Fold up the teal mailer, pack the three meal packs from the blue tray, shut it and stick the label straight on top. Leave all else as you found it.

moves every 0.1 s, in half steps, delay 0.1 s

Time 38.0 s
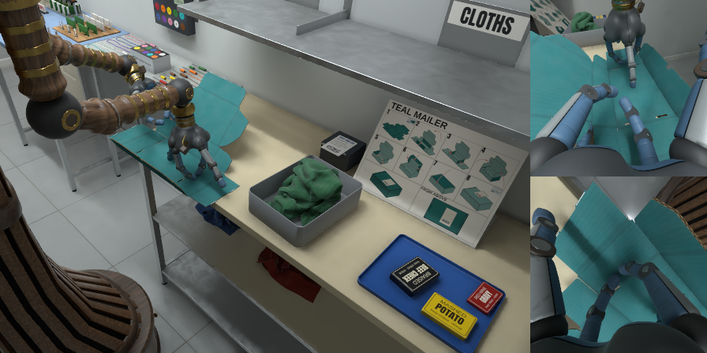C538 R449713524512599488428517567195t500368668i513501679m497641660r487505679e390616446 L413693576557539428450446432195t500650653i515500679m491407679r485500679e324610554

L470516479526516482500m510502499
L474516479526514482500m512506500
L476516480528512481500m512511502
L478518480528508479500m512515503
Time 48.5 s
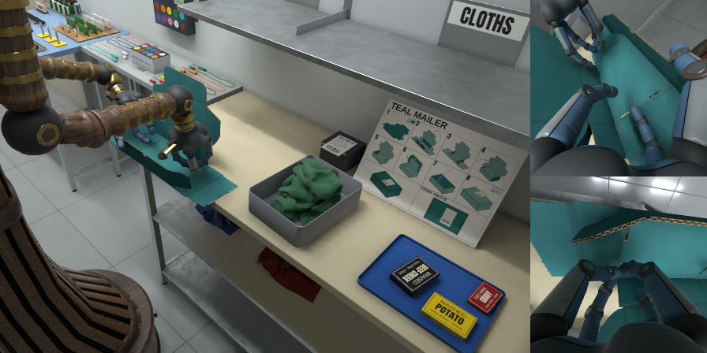C538 R448708530507596525484476596059t500491672i515500679m500569684r485500679e385615429 L403703568563551442433499426172t500609678i515500679m498418680r454499679e306615536

Lt500485503
Lt500491501r486502501
Lt500502498r484500502
Lt500513496r482498503
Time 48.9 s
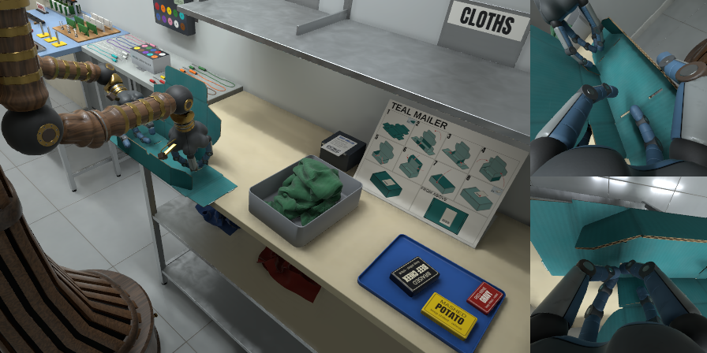C538 R448708530507596526484476596059t500491672i515500679m500570684r485500679e385615429 L404703568564551442433500426161t500598680i515500679m498418680r456502677e306615536

Lt500519494r482496503
Rm499498500
R501496492500498502500m499495500
R504488478498494504500m499493500
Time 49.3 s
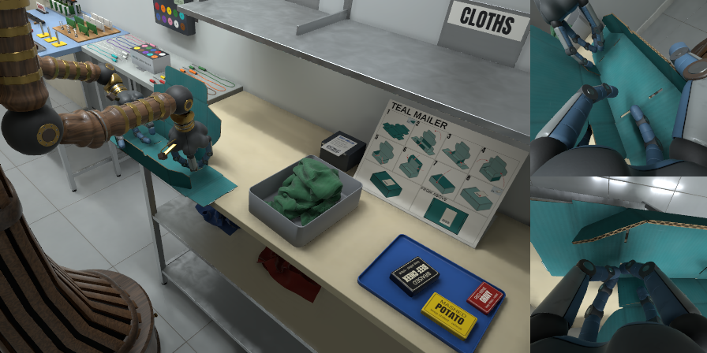C538 R448707529506597525483476596056t500491672i515500679m500567684r485500679e385614429 L403703568564551442433500426180t500617674i515500679m498418680r455502678e306615536

R508474461496484504500m500493499
R511458447496474504500m500495499
R512448439496468502500
R512446435498466500500
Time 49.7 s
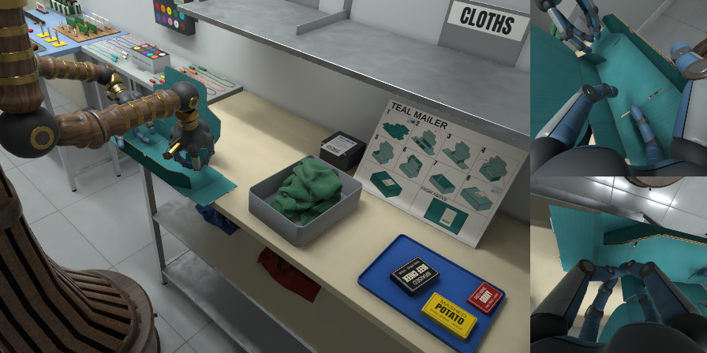C538 R451698517500597523464478591050t500491672i515500679m500561683r485500679e384614423 L403703568563551442433500426179t500618674i515500679m498419680r455501678e306615536

R507458426500468496500
R499480407505470494500
R492498397507472493500e479468404
R488508396509474491500
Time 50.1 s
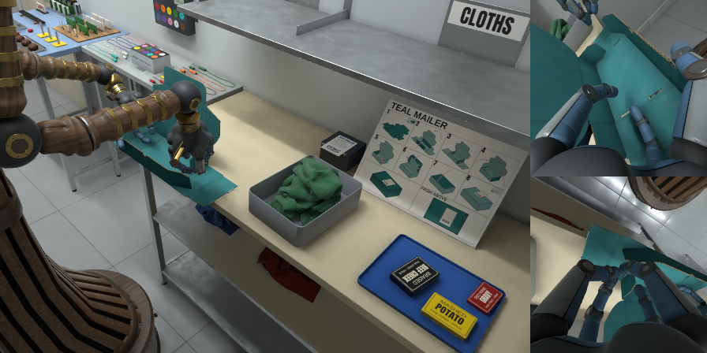C538 R450694497499596527444478580050t500491672i515500679m500561683r485500679e381609407 L403703568563551442433500426179t500618674i515500679m498419680r455501678e306615536

R485520412511480493500
R480538436513490495500
R480554462510496497500
R483562486
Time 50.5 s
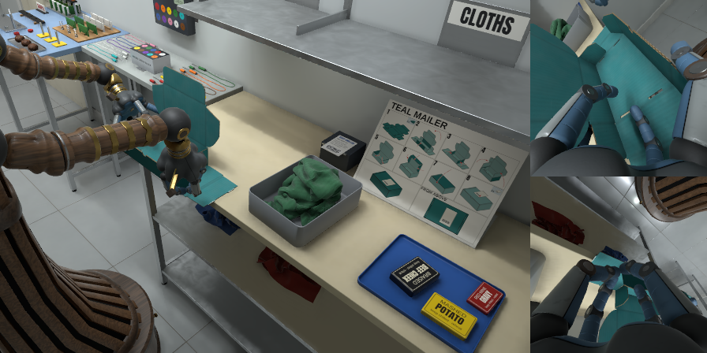C538 R447701486500594534438474574050t500491672i515500679m500561683r485500679e376602393 L403703568563551442433500426179t500618674i515500679m498419680r455501678e306615536

R492556503
R505538515498498502500
R520520522494494503500
R533506531491492505500
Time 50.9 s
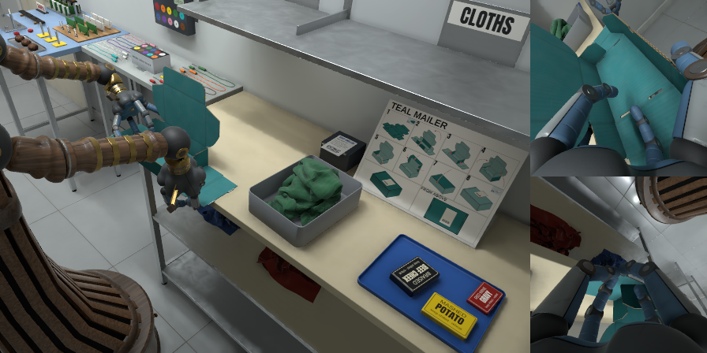C538 R448711488498595532436474572050t500491672i515500679m500561683r485500679e380605399 L403703568563551442433500426179t500618674i515500679m498419680r455501678e306615536

R536498540489490505500
R532496547489490507500
R523496554489490507500
R512496557487488507500
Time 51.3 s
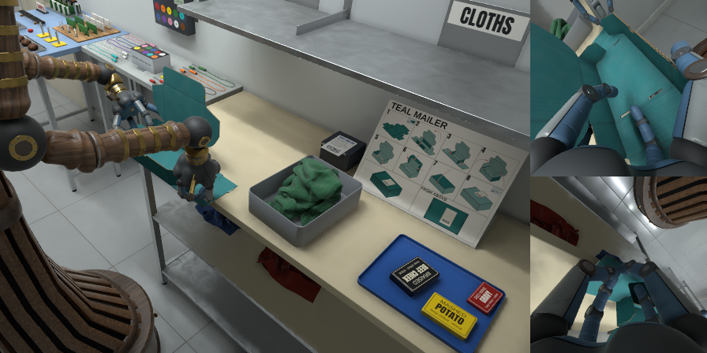C538 R455711498490596525432475569050t500491672i515500679m501561683r485500679e388611414 L403703568563552442433500426179t500618674i515500679m498419680r455501678e306615536

R500496558487488505500 Lt500485506r486498501
R488496557487490505500 Lt500476508r485497501
R477498552490490503500 Lt500471508r484496502
R467498547492488501500 Lt500478506r482495503
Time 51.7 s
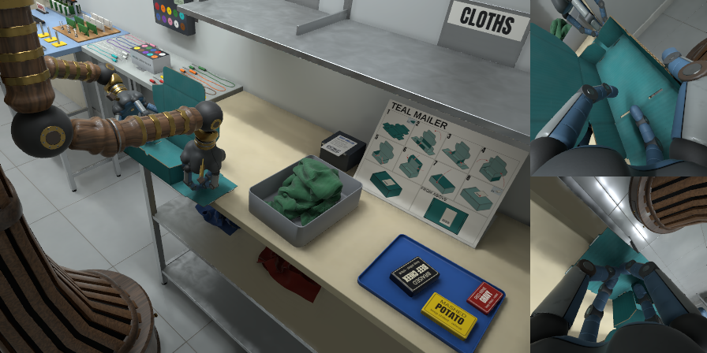C538 R453710510485598515426478564043t500491672i515500679m501553682r485500679e392614428 L403703568563552442433500426159t500598681i515500679m498419680r455498677e306615536

R458500540494486499500 Lt500489504r482496503
R446502537498484498500 Lt500504501r482501503
R441506528498484498500 Lt500517496r482507503
R451502509498488498500 Lt500509496r486505501
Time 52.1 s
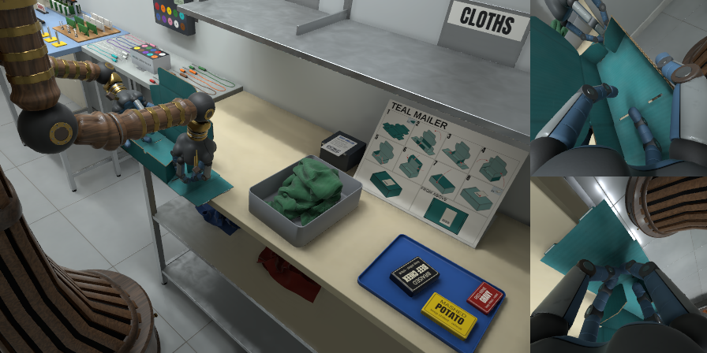C538 R442711517483598512419479556047t500491672i515500679m500558683r485500679e392614430 L403703569563552443433500426166t500605680i515500679m498420680r453498678e306615536

R472494499500492498500 Lt500510493r485507501
R499482492 Lt500506493r483507502
R519468490500504500500 Lt500508494r482508503
R534454485498508500500 Lt500503498
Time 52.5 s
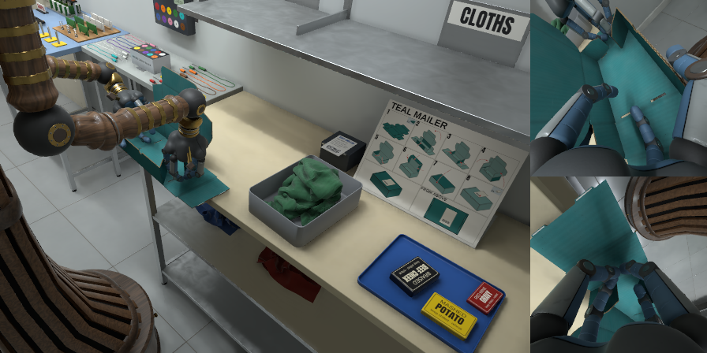C538 R442707516484598512419480555049t500491672i515500679m500560683r485500679e392614427 L404703569563552442432501426173t500613673i515500679m499421680r453502678e306615536

R537446475498510500500 Lt500495505r482503503
R534442463500514500500 Lt500488508r482500503
R526448458502514502500
R518462464502510502500
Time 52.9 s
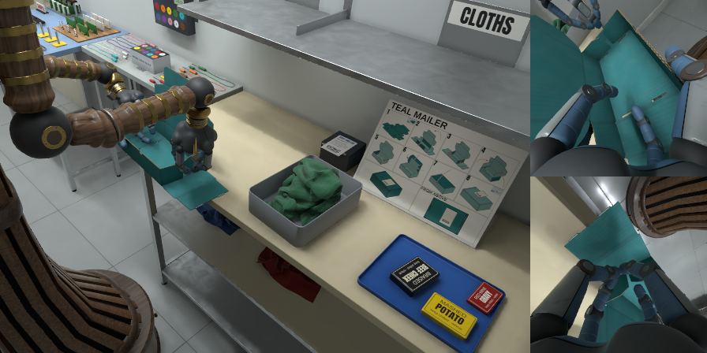C538 R450695509485598513424480562049t500491672i515500679m500560683r485500679e391613423 L404703569563552442432500427165t500606679i515500679m499421680r452502678e306615536

R510478479500506500500
R505490492
hold
R498500500 Lt500499499r487499500
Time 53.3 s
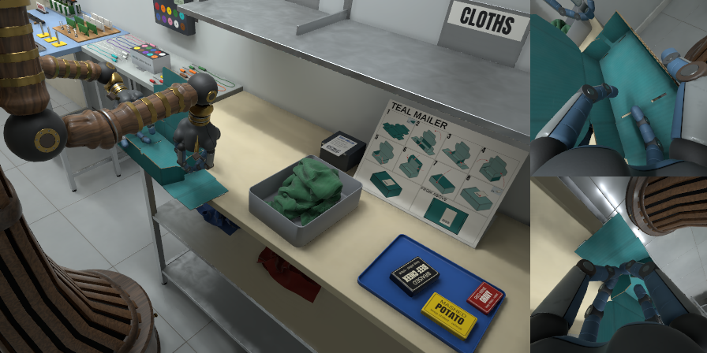C538 R451692506485598513426480564049t500491672i515500679m500560683r485500679e390613422 L403703569563552442432500427164t500605679i515500679m499421680r452501678e306615536

Lt500502498r486498501
Lt500504497r485497501
Lt500507497r482496503
Lt500506498r482496503
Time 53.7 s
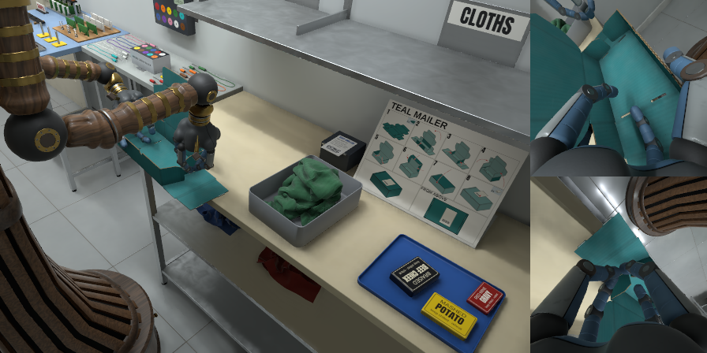C538 R451692506485598513426480564049t500491672i515500679m500560683r485500679e390613422 L403703568563552442432500426171t500611676i515500679m499421680r453500677e306615536

Lt500503501
Lt500497504
hold
R502500502500502500500
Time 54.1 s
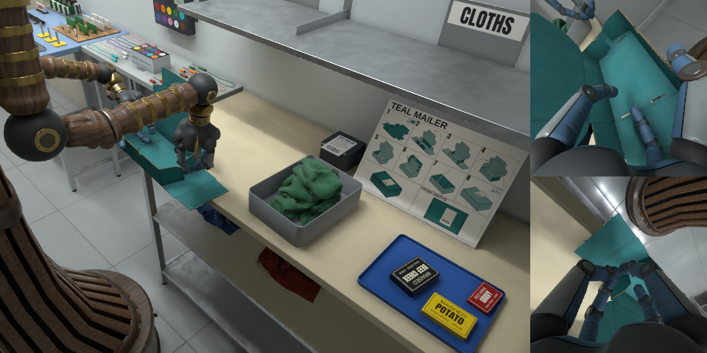C538 R451692506485598513426480564049t500491672i515500679m500560683r485500679e390613422 L403703568563552442432500426171t500611678i515500679m499421680r453499678e306615536

R516504506498506500500
R531512511496512498500
R542526518495516493500
R544540518493516493500
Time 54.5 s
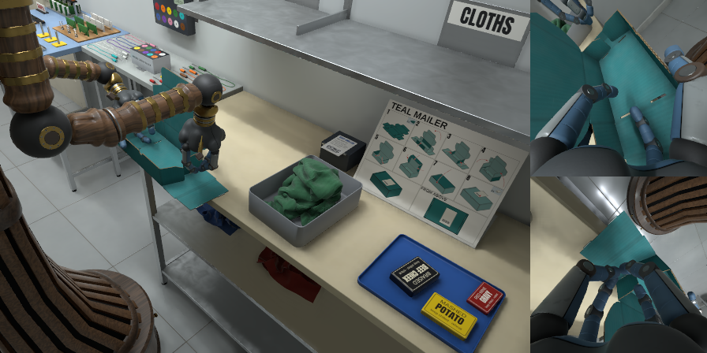C538 R458696508488599512431483570050t500491672i515500679m500560683r485500679e391614429 L403703568563552442432500426170t500610679i515500679m499421680r453499678e306615536

R529556511494510495500
R512564503
R500556498500502498500
R498544498
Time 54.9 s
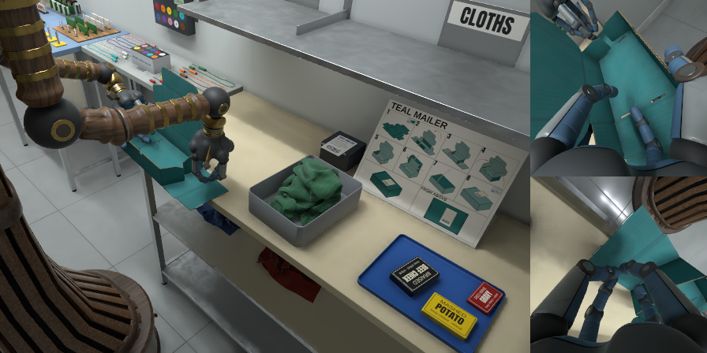C538 R462708510490599510434485574050t500491672i515500679m500560683r485500679e393615436 L403703568563552442432500426170t500610679i515500679m499421680r453499678e306615536

R498532498
R498526500
R498522500
R500518500
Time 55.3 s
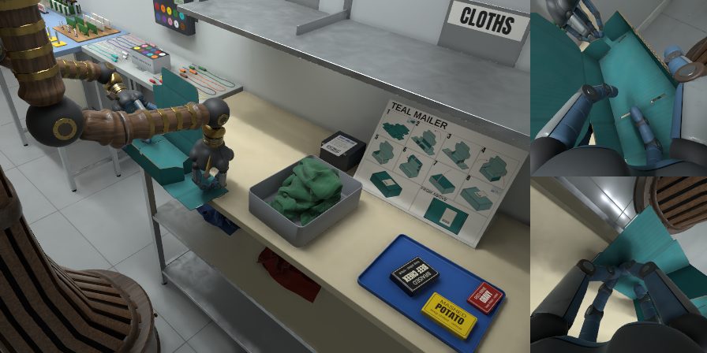C538 R462714510490599511434486574049t500491672i514501679m500560683r486500678e393615438 L403703568563552442432500426170t500610679i515500679m499421680r453499678e306615536

R505520507500498500500t500499500i502499500 L500510498496498496500
R513520515500494500500i502498501r499499501 L504510500496496496500
R518518524500494500500i503496502r497499503 L508510505496494496500
R522516526500494498500i502495502r493498504 L509510507496494498500
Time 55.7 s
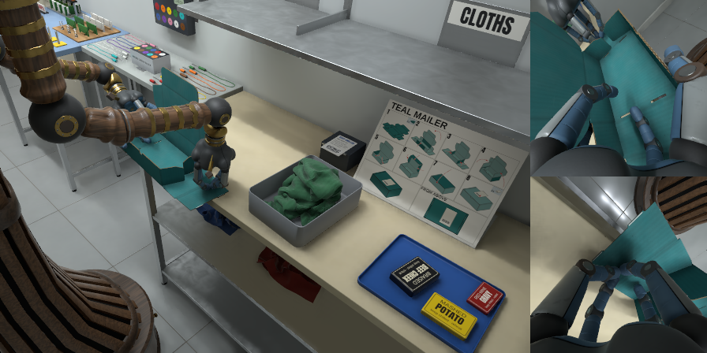C538 R464714513489599509432486572050t500491672i515501678m500560683r489500677e394615444 L404703569565552444435500424169t500610679i515500679m499421680r453501678e306615536

R525518529502494498500i499494501r491498505 L511510507496494496500
R524518526502494498500i496494500r487498506 L511508507498494496500t500493500r486499501
R520518524502494498500 L507510507498494496500t500496498r484497502
R516514520500494498500 L506508505t500500496r482495503
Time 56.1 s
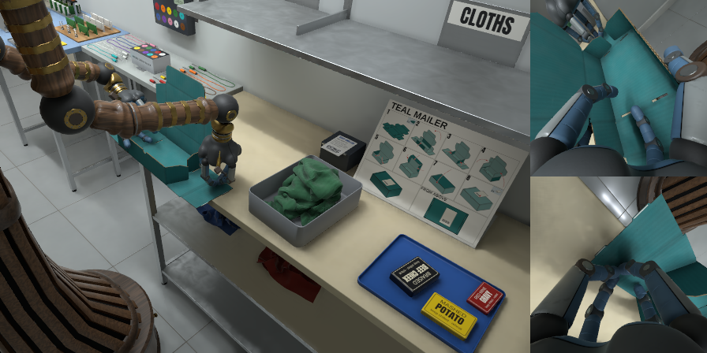C538 R469714518489599509429486568051t500490672i513499678m500560683r488499677e396615452 L405703571567552447438500422166t500607677i515500679m500421680r454502677e305615536

R511502509 Lt500498496r482493503
R504486498502500500500 L502508500t500498499r482491503
R496466480i502502500r499501500 Lt500498502r482488502
R491452467 Lt500489507
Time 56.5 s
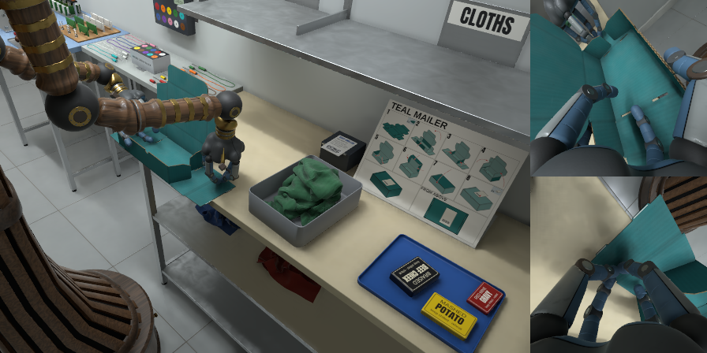C538 R470710517489599510428486568052t500489673i514497679m500560683r479499682e396615451 L406703571567552447438499421166t500607675i515500679m500421680r454502678e305615535

R493456467500502500500r506501497
R494468477500502500500i500501500 Lt500497502r486500501
R497484490 L500508500498500496500t500504500r485506502
R498496498 Lt500510498r483510502
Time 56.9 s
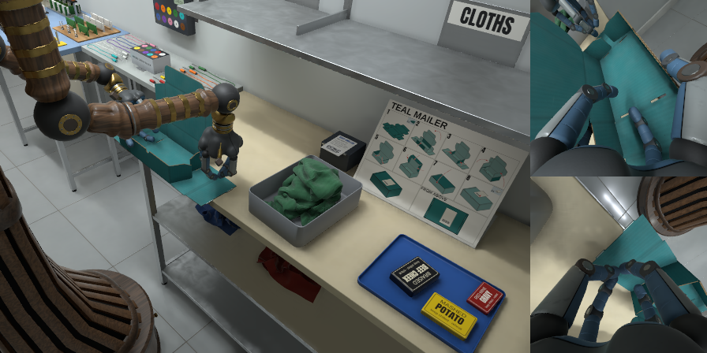C538 R469703512490599510429486569051t500490672i515500679m500560683r485500679e394615444 L406703571567551447438500422165t500605679i515500679m499421680r454498677e306615536

Lt500510497r482510503
Lr482509503
Lt500500499r482505503
L493510491t500492502r482500503
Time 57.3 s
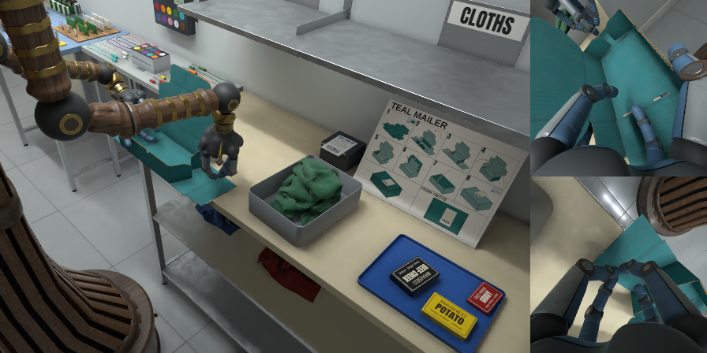C538 R469703512490599510429486569051t500490672i515500679m500560683r485500679e394615443 L407703572567551447438500422174t500615676i515500679m498422680r453504678e306615536

hold
R498498498500502500500t500483506i512500500m500470497r488500500
R495496493502506502500t500477506i518500500m500473496r482500500
R491492489502514504500t500476505i522500500m500484496r479500500
